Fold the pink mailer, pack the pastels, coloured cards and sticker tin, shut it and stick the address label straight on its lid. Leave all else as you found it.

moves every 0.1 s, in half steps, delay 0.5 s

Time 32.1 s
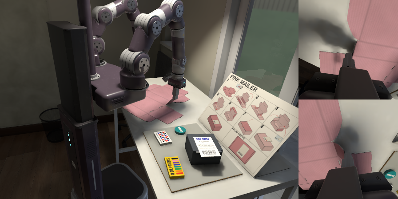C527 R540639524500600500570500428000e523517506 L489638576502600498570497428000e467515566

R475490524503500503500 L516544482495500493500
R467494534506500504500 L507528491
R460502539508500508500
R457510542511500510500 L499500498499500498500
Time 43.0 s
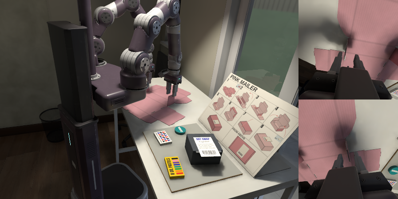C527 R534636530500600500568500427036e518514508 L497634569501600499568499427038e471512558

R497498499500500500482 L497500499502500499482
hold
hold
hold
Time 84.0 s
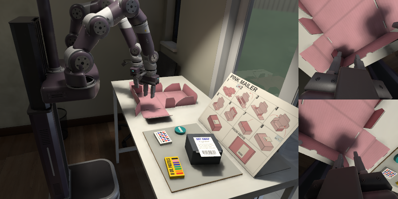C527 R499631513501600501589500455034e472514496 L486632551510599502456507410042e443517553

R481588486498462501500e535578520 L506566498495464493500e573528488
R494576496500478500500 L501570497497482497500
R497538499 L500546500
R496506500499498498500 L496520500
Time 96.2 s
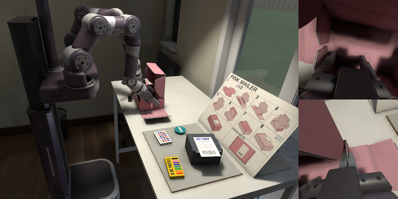C527 R515645516567571520527501404007e474535504 L490652549520598506527500404075e452532550

L484442568504502485478
L483464588504502483500
L485482598504500483500
L494494603504498483500
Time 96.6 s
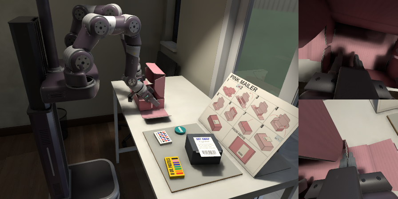C527 R515645516567572520528501404006e475535503 L489643550523597506527500404035e448526550

L501500604501498482500
L504504601496498480500
L502508597493498479500
L497510589486498478500
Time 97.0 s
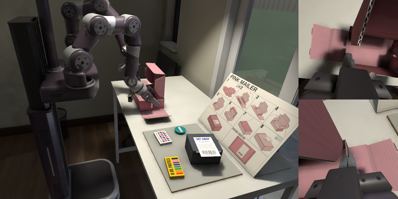C527 R515645516567572520528501404006e475535503 L485632565535593508526499403000e433518557

L491512576479496476500
L488516564475496476500
L488522553473496479500
L492534536471496482500
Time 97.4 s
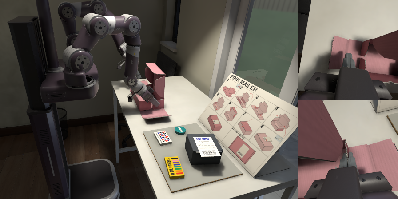C527 R515645516567572520528501404006e475535503 L486632587548587506526493404000e425522568

L495546519470498485500
L498552510471498488500
L499550503473498492500
L504534483480500493500
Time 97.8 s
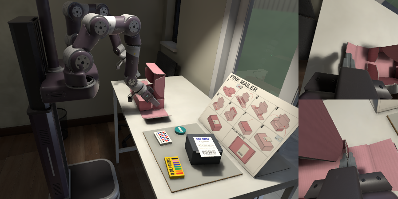C527 R515645516567572520528501404006e475535503 L484635602562578493525472407000e425528583

L509516466488500497510
L511500460496498500509
L511488460500500500518
L507472471
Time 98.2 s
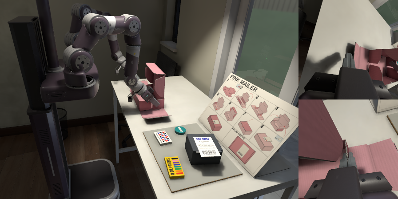C527 R515645516567572520528501404006e475535503 L483645606569568478523450417000e426540598

L505462476500500500530
L509454476500500500500
L512452471500502500513e492460466
L515454463
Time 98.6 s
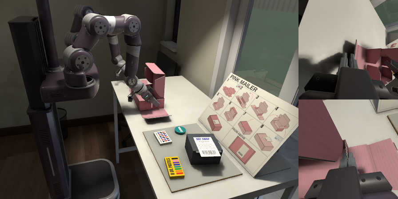C527 R515645516567572520528500404006e475535503 L485647600571565473522443421008e429546600

L516456452499500498504
L518466445
L519476442
L519484442
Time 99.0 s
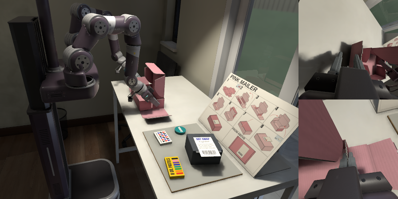C527 R515645516566572520528500404006e475535503 L486639595571565473522443421050e428538594

L517490443
L515500444
L516506445
L518518446
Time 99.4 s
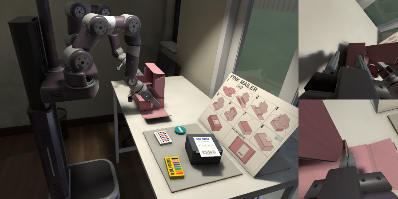C527 R515645516566572520529500404006e475535503 L489630584571565473522443421054e427530585

L515524459501502502496
L510528472503502503500
L507530480508500503500
L505532487520500507500e513512475
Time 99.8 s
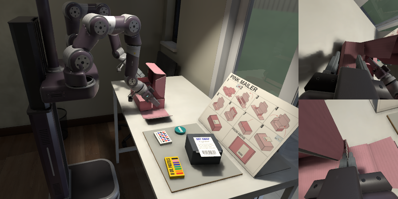C527 R515645516567572519527501404007e475535503 L491629573572564473522443421054e428527577

L506532493532500508495e514504468
L506532499537500510500e514504466
L508532499536500513497e515508465
L509526501536500513500e513510464
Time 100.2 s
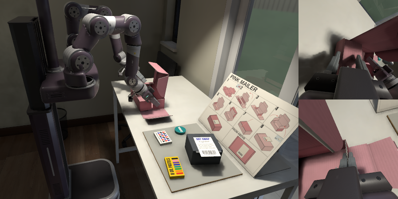C527 R515645516566572520528501404006e475534503 L494633564571565474522444420050e431530572

L511522500535502511497e520510465
L512520502537502510500e526510465
L513522501534500509490e532512462
L507516506522500506488e520512481
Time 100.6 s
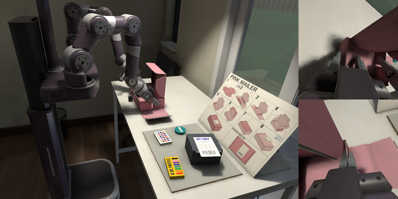C527 R515645516567572520528501404006e475535503 L495639563567573490525465410043e434532566

L505512507508502503490e508510499
L503512512501502502490e504510509
L503512512501500502490e505510511
L503510512501500502490e503508507
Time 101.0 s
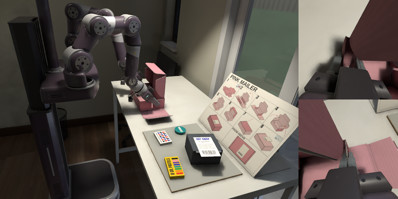C527 R515645516567572520527501404006e475535503 L497644564561579511526494404033e438533558

L504508509503500501490
L503506507502500499492
L505506507502500499492
L505506507503500501493
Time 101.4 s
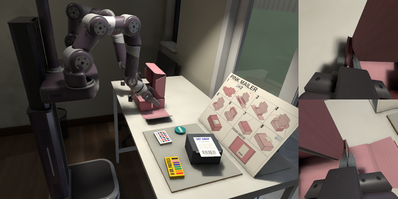C527 R515645516567572520527501404006e475535503 L496645566560579516526499403020e439534556

L505506507503502501493
hold
hold
hold
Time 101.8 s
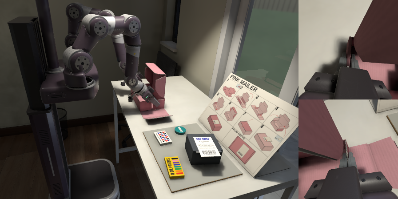C527 R515645516567572520528501404006e475535503 L496645566560579515527499404014e439535557

hold
hold
hold
L503508503501504502508
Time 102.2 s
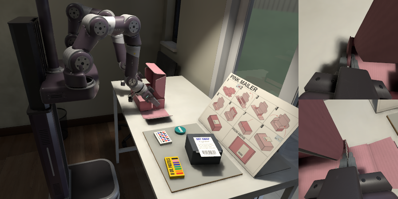C527 R515645516567572520528501404006e475535503 L496645567560578516527499404013e439535557

L503510501
L503516501501502502508
L503522503
L502526504501502502508
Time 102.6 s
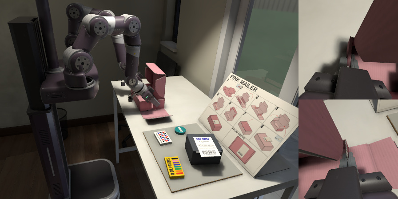C527 R515645516567572520528501404006e475535503 L497645567560578517527499404013e439535557

L502526504
L500524504
L500524504
L500524504
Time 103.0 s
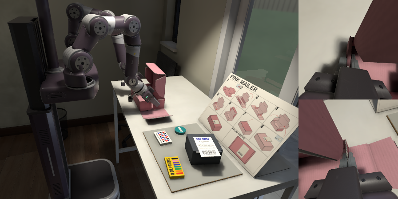C527 R515645516567572520527501404006e475535503 L497646567560578517527500404015e440535557

hold
hold
hold
hold
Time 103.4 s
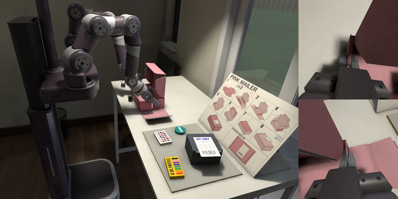C527 R515645516567572520528501404006e475535503 L497648567559579516527500404015e441537557

hold
L503510503500502496490
L503502501
L503500501
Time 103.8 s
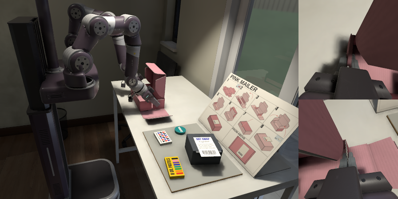C527 R515645516566572520528501404006e475535503 L496648567558580517527500404014e441537557

L503500501500504496494
L503500501500504496494
L503500501500504496504
L503502503
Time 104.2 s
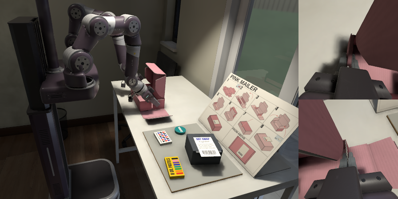C527 R515645516566572520528501404006e475535503 L496649567558580517528500404013e441537557

L502506506
L501512508
L500518511
L500522511
L499526513
L499526513
hold
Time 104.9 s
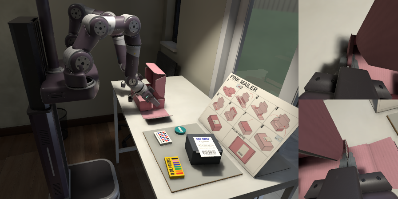C527 R515645516566572520528501404006e475535503 L496649567558580517528500404013e441537557

hold
L502528510
L502530510
L502530510
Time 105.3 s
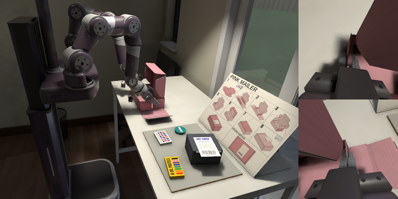C527 R515645516566572520528501404006e475535503 L496649567558580517527500404017e442538558

hold
hold
hold
hold
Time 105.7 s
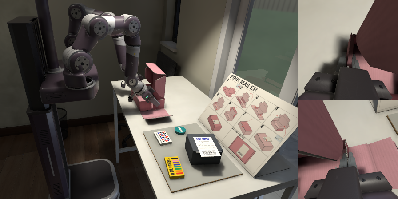C527 R515645516566572520528501404006e475535503 L496649567557581516528500404017e442538558

L505510507502504490483
L506496504
L506494504504502489500
hold
L507494501
L507494501502504490504
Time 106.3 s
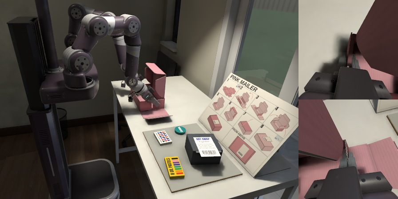C527 R515645516566572520528501404006e475535503 L496649567556581516527500404017e442538558

L508498503
L502508506
L499516509
L499524509
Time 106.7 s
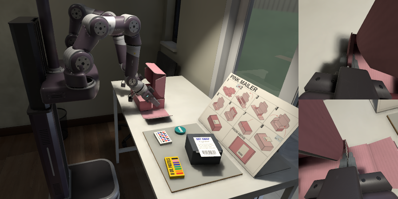C527 R515645516566572520528501404006e475534503 L496649567555582516528500404013e442537557

L498530510
L498534510
L498534510
hold
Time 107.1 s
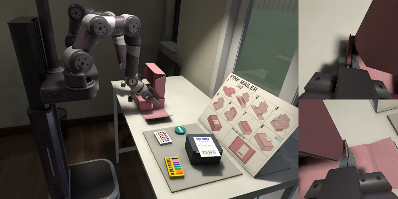C527 R515645516566572520528501404006e475535503 L497648567558580517527500404017e441537557

hold
hold
hold
hold
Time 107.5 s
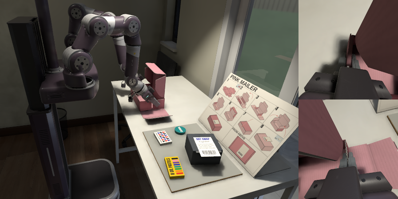C527 R515645516566572520528501404006e475535503 L497649567557580517527500404018e442538558

L500530511
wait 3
L502512506503502492491
L503498503502502490491
L504494500502504490493
L504494498502504490493
L504494498502506490494
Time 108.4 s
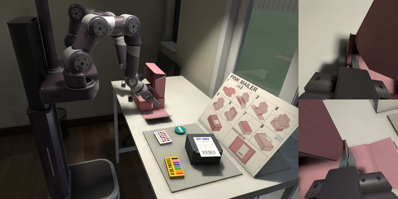C527 R515645516566572520528501404006e475535503 L496649567556581516527500404017e442538558

L506494499502506490510
R497516503 L505496502502506490504
L500510504
L498518505
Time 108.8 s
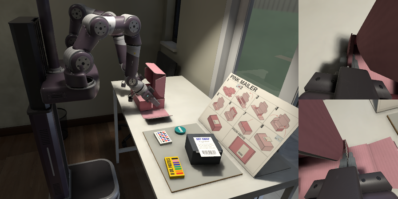C527 R515645516566572520528501404006e474534503 L496649567556581517528500404013e442537557

L497526508
L497534508
L497538508
L497536508
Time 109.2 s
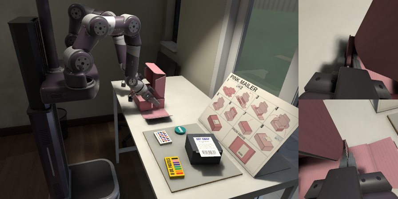C527 R515645516566572520528501404006e475534503 L497648567558580516527500404018e441537557

hold
hold
L499532509502500495491
L499530509501498493491
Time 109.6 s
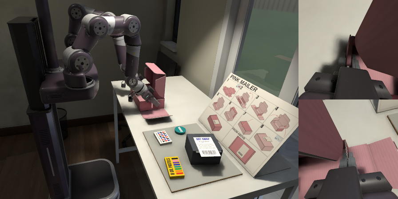C527 R515645516566572520528501404006e475535503 L497649567558579517527500404018e442538558

L499528509501498493492
L501528506503500492493
L501528506503500492493
L501528506503500492493
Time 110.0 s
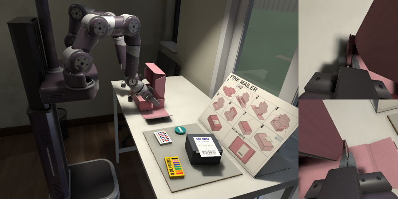C527 R515645516566572520528501404006e475535503 L497649567557581516527500404018e442538558

hold
hold
hold
L501528506503502492508
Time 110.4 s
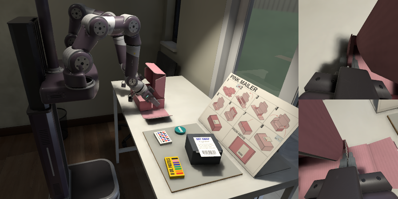C527 R515645516566572520528501404006e475535503 L497649567556581516529499404013e442538558

L501530508
L499532509
hold
hold
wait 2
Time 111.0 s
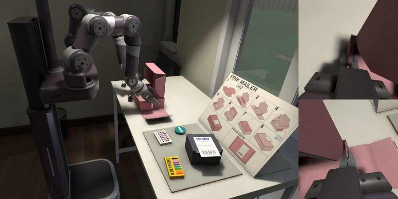C527 R515645516566572520528501404006e475535503 L497649567556581517529500404013e442538558

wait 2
L500530511508502492500
L499530513514502492500
L500528515516500491500
L500528515516500491510
L500530515513498490504
